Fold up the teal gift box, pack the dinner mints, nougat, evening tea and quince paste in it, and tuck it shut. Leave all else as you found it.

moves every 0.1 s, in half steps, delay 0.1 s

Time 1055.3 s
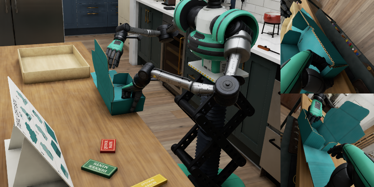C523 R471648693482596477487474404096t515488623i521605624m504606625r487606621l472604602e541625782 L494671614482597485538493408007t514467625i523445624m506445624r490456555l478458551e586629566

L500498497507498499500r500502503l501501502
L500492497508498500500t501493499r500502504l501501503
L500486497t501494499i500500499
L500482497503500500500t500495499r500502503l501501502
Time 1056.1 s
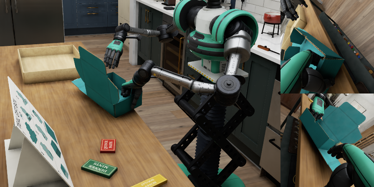C523 R471648693482596477487474404096t515488623i521605624m504606625r487606621l472604602e541625782 L494666613483598489538497408009t517466625i524441625m507443625r490459562l479460556e586628565

hold
Li500502500
Lr500501501l500500501
hold
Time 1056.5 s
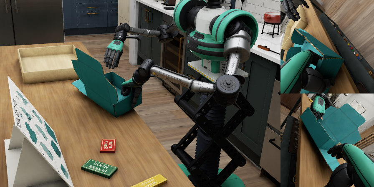C523 R471648693482596477487474404096t515488623i521605624m504606625r487606621l472604602e541625782 L494665613483598490538497408009t517466625i524441626m507443625r490459562l478460556e586628565

hold
hold
hold
hold
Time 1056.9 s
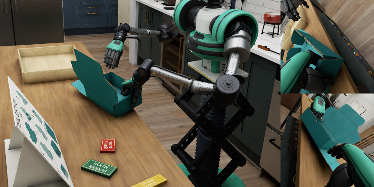C523 R471648693482596477487474404096t515488623i521605624m504606625r487606621l472604602e541625782 L494665613483598490538497408009t517466625i524441626m507443625r490459563l478460557e586628565

hold
hold
hold
hold
